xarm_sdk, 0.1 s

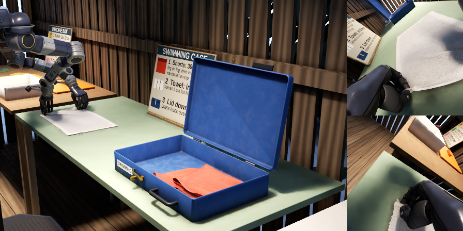R 296 204 14, -1 -6 -100, 17 98 -6, 3, tips 16 43 120, 21 62 124, 4 62 123, -12 63 122, -27 64 109. L 506 207 14, 2 -12 -99, -16 98 -12, 0, tips 17 -45 119, 21 -60 123, 4 -62 122, -13 -62 122, -28 -64 109. Base. Camera -515 -2232 716, 55 79 -28, 82 -58 -1
right.set_servo_cartesian([295.8, 204.2, 14.1, -176.5, -0.1, 169.9])
right.set_gripper_position(27)
right.move_thumb(16.4, 43.5, 119.6)
right.move_index(20.7, 61.5, 123.8)
right.move_middle(4.3, 61.5, 123.3)
right.move_ring(-12.3, 62.6, 121.7)
right.move_little(-27.4, 64.4, 109.0)
left.set_servo_cartesian([505.9, 207.2, 14.3, -173.1, -0.2, -170.7])
left.set_gripper_position(2)
left.move_thumb(17.2, -45.4, 118.7)
left.move_index(20.7, -59.5, 123.3)
left.move_middle(3.9, -61.6, 122.5)
left.move_ring(-12.8, -62.2, 121.7)
left.move_little(-27.6, -64.1, 109.3)
base.move(0.0, 0.0, 0.0)

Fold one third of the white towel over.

right.set_servo_cartesian([295.9, 202.2, 13.5, -176.4, -0.1, 169.9])
right.set_gripper_position(0)
right.move_thumb(17.4, 56.5, 114.6)
right.move_index(20.7, 49.5, 120.8)
right.move_middle(4.3, 56.5, 122.3)
right.move_ring(-12.3, 58.6, 121.7)
right.move_little(-27.4, 60.4, 109.0)
left.set_servo_cartesian([506.6, 206.3, 13.3, -172.7, 0.1, -170.6])
left.set_gripper_position(0)
left.move_thumb(18.1, -55.0, 115.6)
left.move_index(20.7, -48.5, 120.3)
left.move_middle(4.8, -58.1, 122.8)
left.move_ring(-12.8, -59.2, 121.7)
left.move_little(-27.6, -61.1, 109.3)
base.move(0.1, 0.0, 0.0)
